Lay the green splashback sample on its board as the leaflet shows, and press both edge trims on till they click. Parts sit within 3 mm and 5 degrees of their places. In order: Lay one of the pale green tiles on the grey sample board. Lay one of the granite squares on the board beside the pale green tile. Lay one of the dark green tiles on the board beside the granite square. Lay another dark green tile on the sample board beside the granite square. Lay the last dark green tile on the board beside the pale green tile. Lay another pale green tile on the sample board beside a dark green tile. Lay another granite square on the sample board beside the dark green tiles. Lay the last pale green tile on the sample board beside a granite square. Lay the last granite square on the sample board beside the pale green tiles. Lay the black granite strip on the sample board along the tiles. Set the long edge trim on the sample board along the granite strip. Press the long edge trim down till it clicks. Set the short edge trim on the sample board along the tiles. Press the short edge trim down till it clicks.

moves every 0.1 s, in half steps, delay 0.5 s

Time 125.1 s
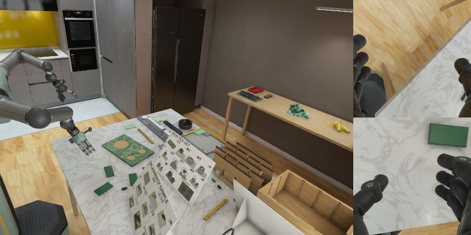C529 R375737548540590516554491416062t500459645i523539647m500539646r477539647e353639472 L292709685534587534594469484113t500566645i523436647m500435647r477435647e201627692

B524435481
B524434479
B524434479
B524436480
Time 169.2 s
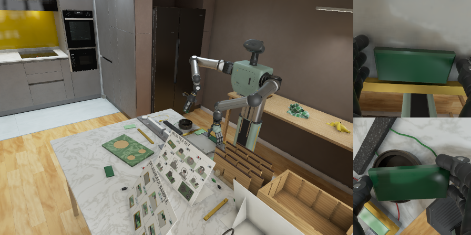C529 R539738724462591482518526595098t500439645i523537646m500555647r477554646e557642804 L598765645500600499442501582117t500568645i523438647m500433646r477433647e650655608

L504494499503498503500
L503488497511498507500
L501488497514498510500
L499490503514498510500
L496492512509498508500
L492496522
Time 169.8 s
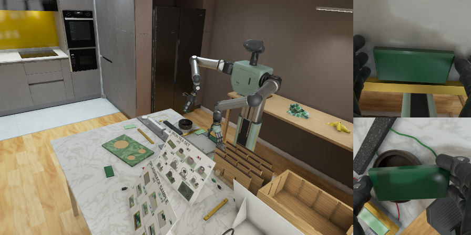C529 R539738724462591482518526595098t500439645i523537646m500555647r477554646e557642804 L598765645500600499442501582113t500566645i523435646m500435647r477435647e650655608

L491498528503500501500
L489498529
L488498527
L491498522
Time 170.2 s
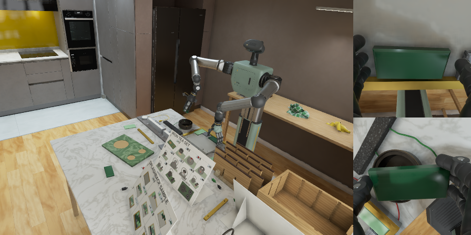C529 R539738724462591482518526595098t500439645i523537646m500555647r477554646e557642804 L598763645494600507441490580113t500566645i523435646m500435647r477435647e656655603

L497500516
L500500506
L504498499m500502501
L508498493m500503501
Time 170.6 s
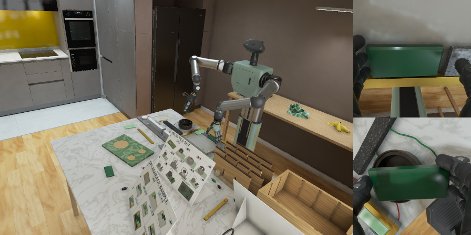C529 R539738724462591482518526595098t500439645i523537646m500555647r477554646e557642804 L595762651492599510441488580114t500566645i523435646m500435646r477435647e654656605

L508500491m500503501r500502501
L506500494
Lm500501500
Lm500499500
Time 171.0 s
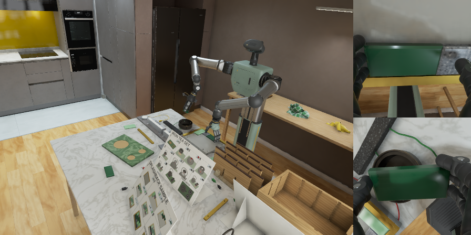C529 R539738724462591482518526595098t500439645i523537646m500555647r477554646e557642804 L594762654492599509441488580115t500566645i523435646m500433646r477433646e652657607

hold
R507496489500496500500 L505488496
R514494468501490502500 L510466492
R523490442501482502500 L526452483497500503500
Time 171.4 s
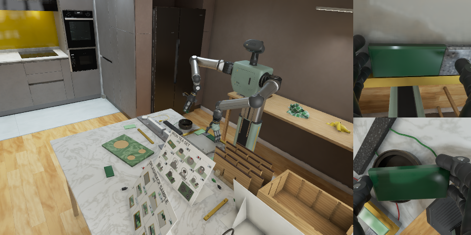C529 R539738724462591482518526595098t500439645i523537646m500555647r477554646e557642804 L594763653492599510441488580113t500566645i523435646m500436647r477435647e653657606

R528486421501476502500 L551452470491498505500
R534486406499472504500e476486417 L572456463488496508500
R536488406499470504500e480486416 L583464459487494511500
R534488406501470504500e484498417 L590472459485494511500
R534492406501470502500e490502419 L592474460482494510500
